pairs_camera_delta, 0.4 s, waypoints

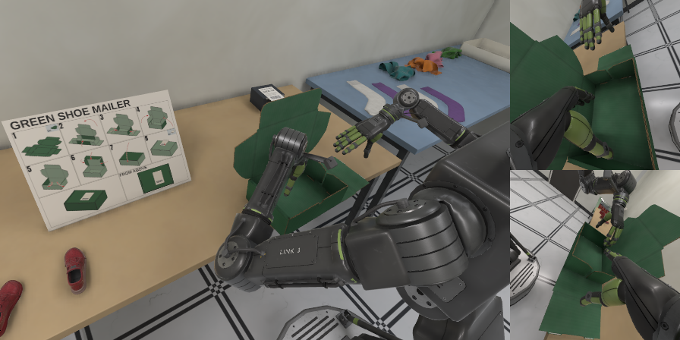R 356 -55 1040, -24 77 59, -86 11 -50, 96, tips 23 20 126, 27 145 96, 4 153 102, -17 145 97, -38 124 84. L 116 31 918, -13 75 65, -41 55 -72, 96, tips 15 12 123, 21 -106 124, 4 -106 125, -12 -107 122, -28 -103 103. Base. Camera 1516, 12 -74 -66

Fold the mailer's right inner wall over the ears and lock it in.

R: position x=+43 y=+69 z=+21 rotation rx=-2.1 ry=+7.1 rz=+9.6 thumb thumb_x=-2 thumb_y=-6 thumb_z=+1 index index_x=+0 index_y=+1 index_z=-1 middle middle_x=+0 middle_y=+0 middle_z=+1 ring ring_x=+0 ring_y=+2 ring_z=-3 little little_x=+0 little_y=+1 little_z=-1 | L: position x=-5 y=+67 z=+53 rotation rx=-0.1 ry=+0.0 rz=+0.1 thumb thumb_x=+0 thumb_y=+0 thumb_z=+0 index index_x=+0 index_y=+0 index_z=+0 middle middle_x=+0 middle_y=+0 middle_z=+0 ring ring_x=+0 ring_y=+1 ring_z=+0 little little_x=+0 little_y=-2 little_z=-1 | base forward=+1 left=+0 turn_left=+0.0
